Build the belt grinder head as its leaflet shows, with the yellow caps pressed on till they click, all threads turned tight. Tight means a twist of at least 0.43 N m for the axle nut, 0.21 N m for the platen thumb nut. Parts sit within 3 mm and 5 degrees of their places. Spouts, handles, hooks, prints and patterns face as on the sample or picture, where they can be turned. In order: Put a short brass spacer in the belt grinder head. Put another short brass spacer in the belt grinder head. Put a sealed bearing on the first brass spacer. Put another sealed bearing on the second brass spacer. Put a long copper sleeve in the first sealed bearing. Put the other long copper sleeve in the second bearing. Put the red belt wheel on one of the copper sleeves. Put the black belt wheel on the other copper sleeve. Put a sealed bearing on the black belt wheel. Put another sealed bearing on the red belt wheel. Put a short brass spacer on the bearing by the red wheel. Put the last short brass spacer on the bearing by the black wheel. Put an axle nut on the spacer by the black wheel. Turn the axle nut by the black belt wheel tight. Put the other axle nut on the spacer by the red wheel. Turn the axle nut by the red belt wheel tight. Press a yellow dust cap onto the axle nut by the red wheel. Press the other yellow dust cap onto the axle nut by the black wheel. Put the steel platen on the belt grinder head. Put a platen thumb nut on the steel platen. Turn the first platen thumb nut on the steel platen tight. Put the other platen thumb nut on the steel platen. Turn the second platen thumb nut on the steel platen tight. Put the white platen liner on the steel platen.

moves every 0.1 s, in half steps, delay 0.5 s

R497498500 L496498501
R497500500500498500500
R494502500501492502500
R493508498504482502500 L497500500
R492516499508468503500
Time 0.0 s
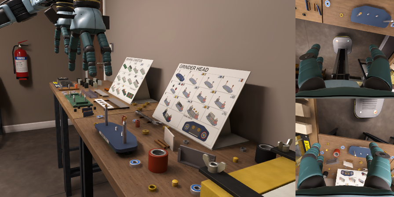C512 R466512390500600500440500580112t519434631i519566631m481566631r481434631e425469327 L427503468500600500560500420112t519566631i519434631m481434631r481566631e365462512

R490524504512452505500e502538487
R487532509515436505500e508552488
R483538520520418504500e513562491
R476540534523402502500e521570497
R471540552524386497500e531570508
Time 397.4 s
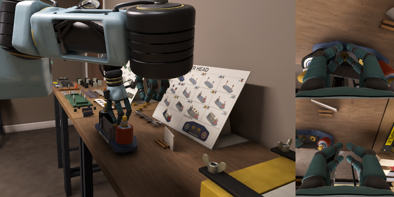C512 R504532408500600501550500414006t519489631i519511631m481511631r481489631e504497334 L477565460510599511578499438007t519512631i519489631m481489631r481512631e440466507

L509518486506646489500m500498502e494498508
L508516485504654486500e488496513
L502516485502656485500m500495504e483498520
L497516484500658484500m500493505e480502526
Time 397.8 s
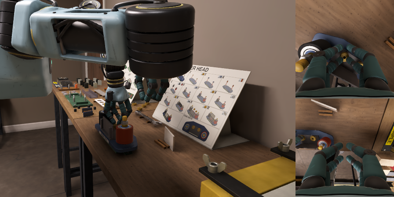C512 R504532407500600501550501414006t519489631i519511631m481511631r481489631e504496334 L476566460509599512582500443007t519512631i519489631m481489630r481512631e441467507

L493514485497658484500m500490506e473524545
L485514489494658487500m500489506r500502502e469538556
L485514492492648488500m500487506r500502503
L483516496491630489500m500486506
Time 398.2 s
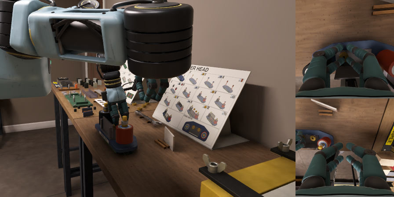C512 R504532407500600501550501414006t519489631i519511631m481511631r481489631e504497334 L478567457520598502517499401007t519512631i519489631m481494628r481511630e438465509

L486516499491608489500m500484506
L487516501492588491500m500483506r500502501
L491518502493564492500m500482506
L495518504496540495500m500481506
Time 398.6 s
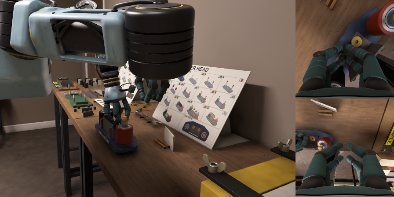C512 R504532407500600501550501414006t519489631i519511631m481511631r481489631e504497334 L477566453519597482436498423007t519512631i519489631m481495629r481511631e433468516

Lm500480506
Lm500478507
Lt500502501m500477507r500503502
L500518503497504497500t500503501m500476507
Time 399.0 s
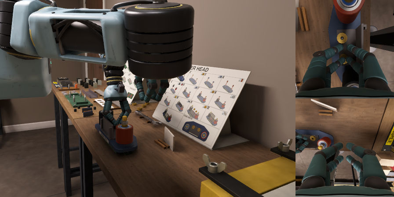C512 R503532407500600501550501414006t519489631i519511631m481511631r481489631e504497334 L474566452508595470404498471007t519512631i519489631m481494629r481510631e431474521

L501514502m500474507r500504502
L501502502m500473507
L503490503499496498500t500504501m500472507
L507490505502458499500m500471507e498466489
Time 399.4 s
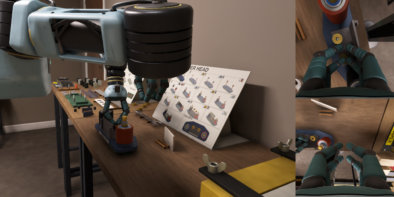C512 R504532407500600501550501414006t519489631i519511631m481511631r481489631e504497334 L474566452505595469402499482005t519510631i519489631m481494629r481510631e431476522

L512492505507414499500t500504501m500470506e508440469
L512498505510378502500t500501500r500499499e517444461
R496498498500500500500 L510498505510362505500t500499500m500509498e521466466
R496498498 L508498509505354506500t500498500m500519496e525484468
L507500515504352507500m500521495r500499499e529492467
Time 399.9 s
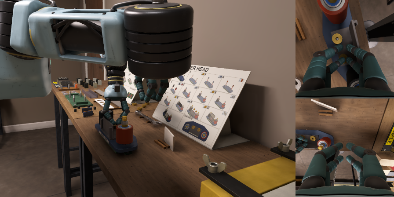C512 R504532408500600501550500414006t519489631i519511631m481511631r481489631e504497334 L474565453505595468402498480006t519511631i519489631m481492630r481512632e430474522

L507500518504352507500e531496465
L504502517502360509500e531502465
L499510511501398507500
L497518505
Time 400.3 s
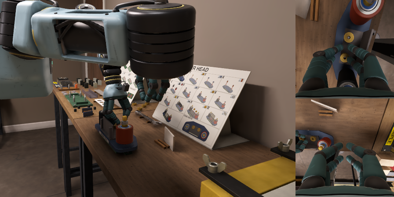C512 R504532407500600500550500414006t519489631i519511631m481511631r481489631e504497334 L477565454519596482434499425008t519513631i519489631m481471635r481512632e433467516

L497522503m500501500
L496522501500498500500
L496520495500526497500
L495520491499554496500r500498500
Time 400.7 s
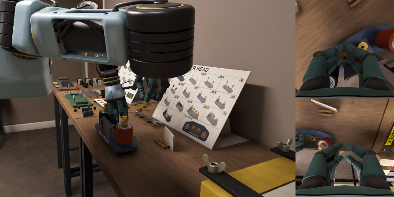C512 R504532408500600500550500414006t519489631i519511631m481511631r481489631e504497334 L478565457521598501509499400007t519512631i519489631m481487631r481512631e438467511

L495518488499576493500m500499503
L495518488498588491500e489504515
L495518488496592490500m500499504r500498500e488504516
L496518490495588491500r500498500
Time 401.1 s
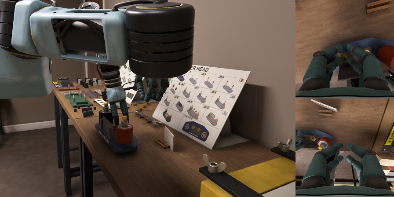C512 R504532408500600500550500414006t519489631i519511631m481511631r481489631e504496334 L478566458520598505523500403007t519512631i519489631m481489629r481513631e439468510

L499518493495564494500m500497505r500498500
L502518493496536495500
L502518496m500494506
L502518496497506497500m500492506r500497500
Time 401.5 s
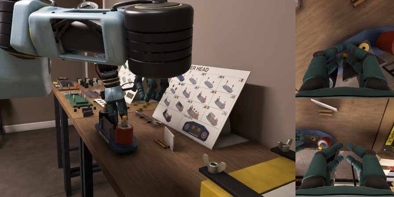C512 R503532408500600500550500414006t519489631i519511631m481511631r481489631e504497334 L477566456522597497484501401007t519512631i519489631m481490629r481512631e436467512

Lm500491506
Lm500489506
L503520497m500488506
Lm500487506
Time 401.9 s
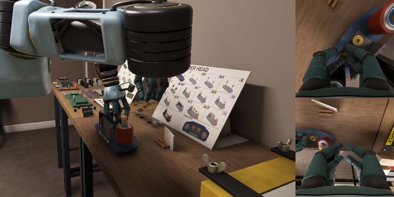C512 R504532408500600500550500414006t519489631i519511631m481511631r481489631e504497334 L477566455522597488453500412007t519512631i519489631m481494629r481512631e435466514

R505506506500492500500t500494500i500506500m500506500r500494500 L503512497m500486506r500496498
R510516518500480500500 L503496497m500485506
R522532537500460500500 L504472502m500484506
R530548559500440500500 L507446508m500484506
R535560573500424500500 L508426527500502503500m500491502r500501500
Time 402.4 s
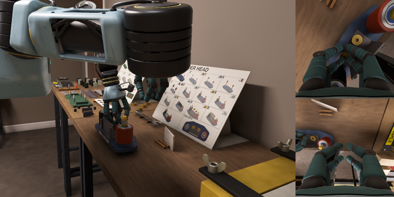C512 R503532408500600500550500414006t519489631i519511631m481511631r481489631e504497334 L477566455522597489451501413007t519512631i519489631m481494630r481512632e435466514

R537566582500414500500 L513416555504502507500m500505498r500502501
R537570585500410497500 L521418582506500513500m500509496
R541572587500408497500 L531424600509500516500m500509496r500502501
R544572587502408499500 L535430610510500518500
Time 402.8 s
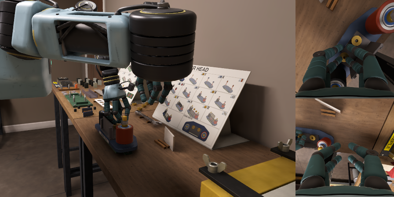C512 R507536412499600500565501424018t519483631i519517631m481517631r481483631e506499338 L478563455522597488451500413007t519512631i519489631m481481635r481509630e433465515

R545572585502410499500 L537432613510502518500
R540566577503418497500 L537434613510502518500e482496510
R530554562503432497500 L536434612511500519500
R520536541503452497500 L531440600510500518500
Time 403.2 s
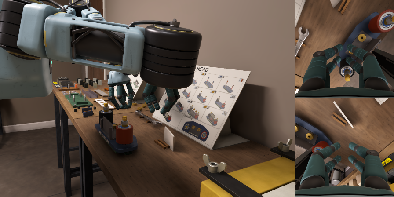C512 R513547426499600499593501464018t519483631i519517631m481517631r481483631e510503351 L481549466517598491451500413007t519512631i519489631m481486633r481511631e424462520

R510520523 L524450580509500513500m500501500
L516466555505500509500
L508482530504500505500
R499500498
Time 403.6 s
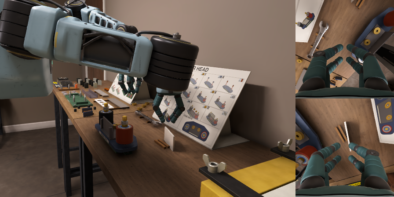C512 R520558439499600499600501510018t519483631i519517631m481517631r481483631e510507364 L487539485507600496451500413007t519512631i519489631m481488631r481511631e419461523

hold
hold
hold
hold
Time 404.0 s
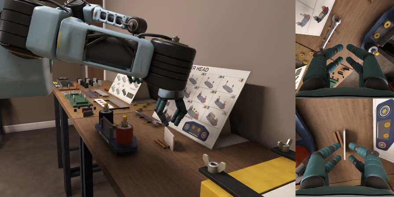C512 R522561442500600500598500521018t519483631i519517631m481517631r481483631e510507366 L490532496500600499451499413007t519512631i519489631m481488631r481511631e420461523

hold
R499498498
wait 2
R499512496
R498526494
R498538494
R498542494
R499536496
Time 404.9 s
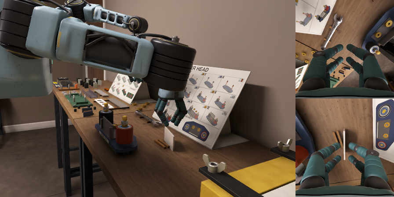C512 R522560442500600500598500521018t519483631i519517631m481517631r481483631e510507366 L491532496500600499451500413007t519512631i519489631m481488631r481511631e420461523

R497526497
R497516497
hold
hold
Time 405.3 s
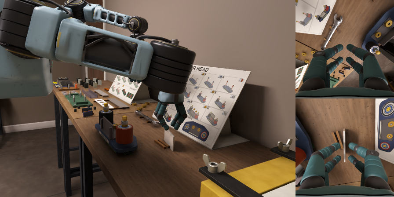C512 R522566441500600500598500521018t519483631i519517631m481517631r481483631e510509366 L491532496500600499451500413007t519512631i519489631m481488631r481511631e420461523

hold
hold
Rt500505500i500494500m500496500r500505500 L492498509
L487498525
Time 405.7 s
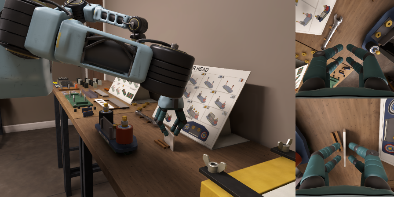C512 R522569441500600500598500521018t519483631i519517631m481517631r481483631e509511365 L491532496500600499451500413007t519512631i519489631m481488631r481511631e420461523

Rt500505500i500494500m500496500 L477498547
Rt500505500i500494500m500496500r500505500 L470498563
Rt500505500i500494500m500496500r500505500 L469496564503500500500
R497496500t500505500i500494500m500496500 L474496552
R497492500t500501499i500499499m500496500r500505500 L482498531e484500506
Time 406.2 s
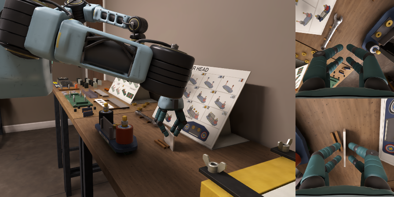C512 R522569441500600500598500521012t519486631i519514631m481515631r481486631e509511365 L490532498500600499451500413007t519512631i519489631m481489631r481511631e419461523

R499488498t500500499i500499499m500496500r500505500
R499480498t500506498i500491496m500494498r500506498
R497472500t500516493i500476488m500480489r500519489 L499498498
R487454503500498500500t500524487i500465477m500468478r500531478
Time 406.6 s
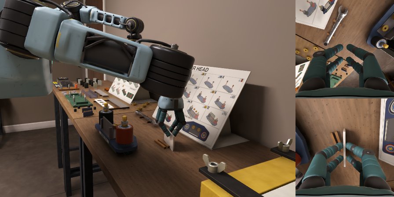C512 R522569441500600500598500521002t519490632i519509632m481511631r481491631e509511365 L486531508500600500451500413007t519512631i519489631m481489631r481511631e412463527

R471434512500496500500t500525484i500462472m500465474r500534473
R446424526500492500500m500466475r500533474
R422422538500488500500t500524485r500533475
R403426544500486500500
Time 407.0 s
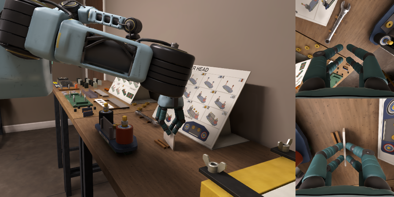C512 R522567441500600500598500521000t519492631i519508631m481509631r481493631e510510365 L485532510500600500451500413007t519512631i519489631m481489631r481511631e411463528

R393430545500484500500
R384438537500484500500
R378446524500484500500
R372460502501484502500e497468537
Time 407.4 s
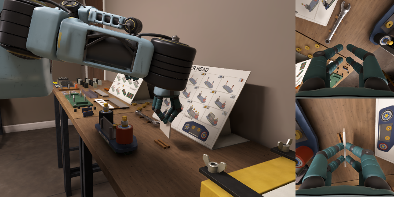C512 R515556445500600500597500525000t519493630i519507631m481508630r481494630e511506368 L485531510500600501451500413007t519512631i519489631m481489631r481511631e411462527

R369474484500482503500e500466524
R370488467500482503500e499478517
R375500457498484501500
R399512460498486501500
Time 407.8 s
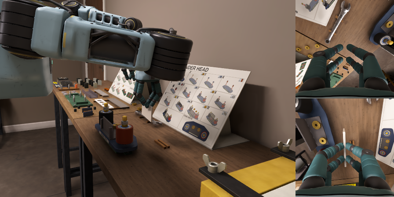C512 R497545451501600500594499533000t519493630i519507631m481508630r481494630e510503377 L485531510500600500451500413007t519512631i519489631m481489631r481511631e411462527

R427518468
R457516481500494503500
hold
hold
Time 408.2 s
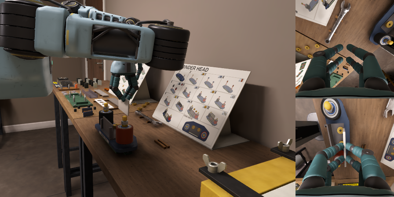C512 R476542448501600500591499542000t519493630i519507631m481508630r481494630e510499381 L485531510500600500451500413007t519512631i519489631m481489631r481511631e411463527

hold
hold
hold
hold
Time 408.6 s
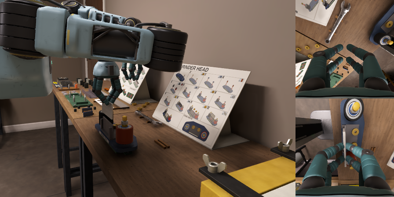C512 R466545444500600500589500546000t519493630i519507631m481508630r481494630e509500382 L485531510500600500451500413007t519512631i519489631m481489631r481511631e411463527

hold
L499498496
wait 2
R496504498495502497500
R494508500489504494500e494484527
R493514501488506492500e494478529
R494516502488506492500e492476531
R498516501e496484517
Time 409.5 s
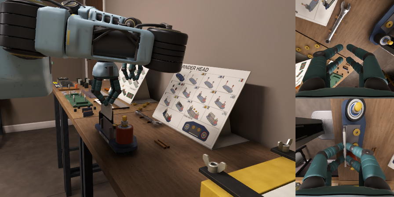C512 R466545444500600500589500546000t519493630i519507631m481508630r481494630e509500382 L485531510500600500451500413007t519512631i519489631m481489631r481511631e411462527

R500514500
R504512499
R504508499t500523487i500463473
R503510500
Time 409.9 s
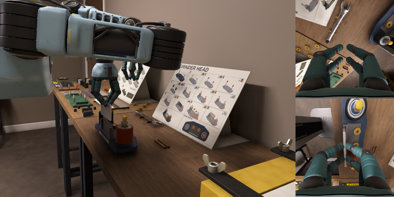C512 R466546444503600495590500544000t519493630i519507631m481508630r481494630e508498386 L485531510500600501451500413007t519512631i519489631m481489631r481511631e411462527

R500512500
R497510503
R497506505 L499498498
R497504503504500502500
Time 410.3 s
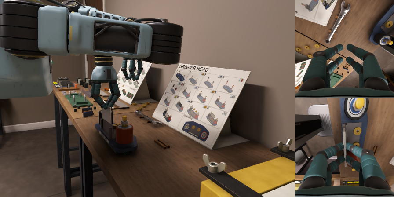C512 R466549445505600492590499543000t519493630i519507631m481508630r481494630e508497387 L485531510500600500451500413007t519512631i519489631m481489631r481511631e411462527

R499506498507500502500
R500508494508498503500
R502508493510498505500
R502510493510500505500
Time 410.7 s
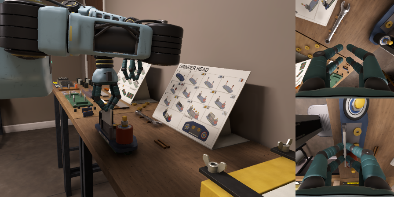C512 R466551445504600492590500543000t519493630i519507631m481508630r481494630e508498388 L485531510500600500451500413007t519512631i519489631m481489631r481511631e411462527

R502512493508500503500
R501516492507500502500
R499520493
R500522494
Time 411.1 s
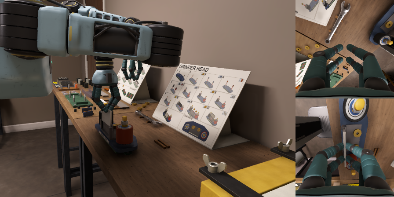C512 R466552446503600495590500543000t519493630i519507631m481508630r481494630e509499385 L485531510500600500451500413007t519512631i519489631m481489631r481511631e411462527

R499522496
R499522496
R499522498m500466474r500533474
hold
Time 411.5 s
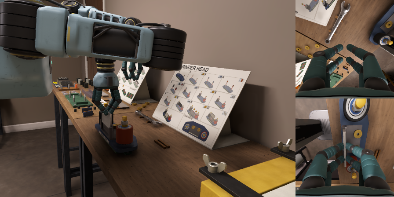C512 R466554445501600499590500543000t519493630i519507631m481508630r481494630e509501382 L485531510500600500451500413007t519512631i519489631m481489631r481511631e411462527

hold
R500502497
hold
hold
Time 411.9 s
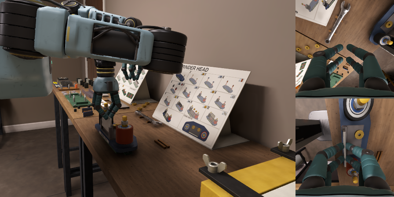C512 R466558444501600500590499543000t519493630i519507631m481508630r481494630e509502382 L485531510500600500451500413007t519512631i519489631m481489631r481511631e411462527

Rt500512494i500479489m500481489r500519489
Rt500501500i500501500m500501500r500500501
Rt500498500i500502500m500502500r500498500
Rt500496500i500504500m500504500r500496500
Rt500490499i500511499m500510500r500490499
R499498498t500475499i500526498m500523500r500475499
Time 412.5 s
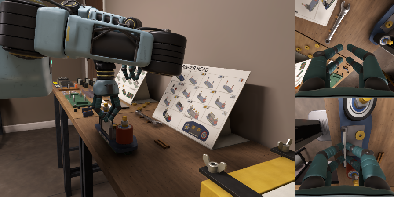C512 R466559444501600500590499543000t519492631i519507631m481508630r481493630e509503381 L485531510500600500451500413007t519512631i519489631m481489631r481511631e411462527

Rt500478500i500522499m500521500r500477500
Rt500486500m500515500r500484500
Ri500506500
hold
hold
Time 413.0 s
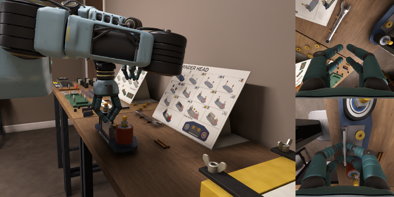C512 R467559444501600500590499543013t519485631i519514631m481515631r481487631e509503381 L485531510500600500451500413007t519512631i519489631m481489631r481511631e411462527

hold
R502488496
R506470495500502500500
R525450486500506500500
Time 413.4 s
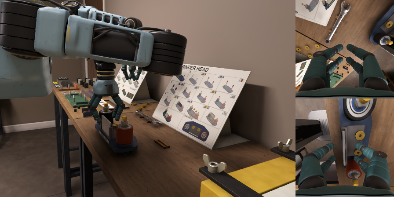C512 R467559445501600500590499543050t519467631i519533631m481533631r481467631e509503382 L485531510500600500451500413007t519512631i519489631m481489631r481511631e411462527

R554436477500512500500
R585432463500518500500
R605434456500524500500
R614438451500526500500
R618440450500528500500
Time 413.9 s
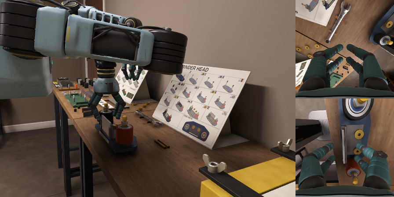C512 R468555444501600500591499542050t519467631i519533631m481533631r481467631e510501380 L485531510500600500451500413007t519512631i519489631m481489631r481511631e411462527

R618440450500528500500
R617442451500528500500
R605446456499524498500
R586458465499520498500
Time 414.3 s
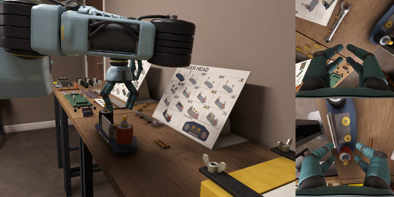C512 R483545438500600500595500532050t519467631i519533631m481533631r481467631e512496367 L485531510500600500451500413007t519512631i519489631m481489631r481511631e411462527

R558470476
R531484487
hold
hold
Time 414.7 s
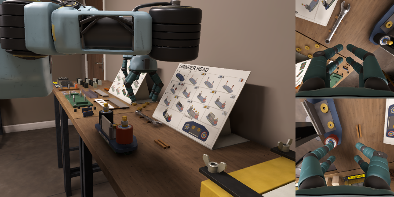C512 R502535431500600501599500517050t519467631i519533631m481533631r481467631e511492355 L485531509500600500451500413007t519512631i519489631m481489631r481511631e411462527

hold
R499498498500502500500
hold
hold
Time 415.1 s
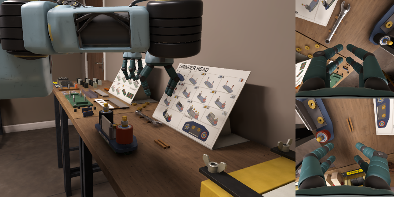C512 R510532428500600500599500512050t519467631i519533631m481533631r481467631e511491352 L485531509500600501451500413007t519512631i519489631m481489631r481511631e411462527

hold
hold
hold
hold
hold
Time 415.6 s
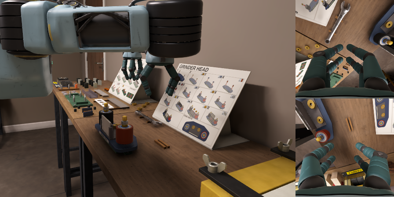C512 R510532427500600500599500511050t519467631i519533631m481533631r481467631e511491352 L485531509500600501451500413007t519512631i519489631m481489631r481511631e411462527

hold
hold
hold
hold
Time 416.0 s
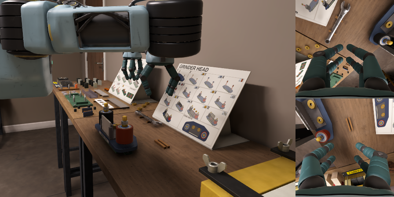C512 R510532427500600500599500511050t519467631i519533631m481533631r481467631e511491352 L485531509500600501451500413007t519512631i519489631m481489631r481511631e411462527

hold
hold
hold
hold
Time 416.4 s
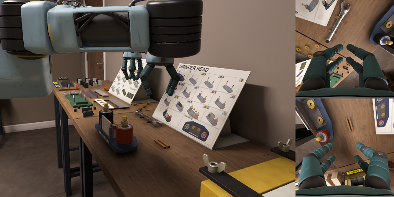C512 R510532427500600500599500511050t519467631i519533631m481533631r481467631e511491352 L485531509500600501451500413007t519512631i519489631m481489631r481511631e411462527

done
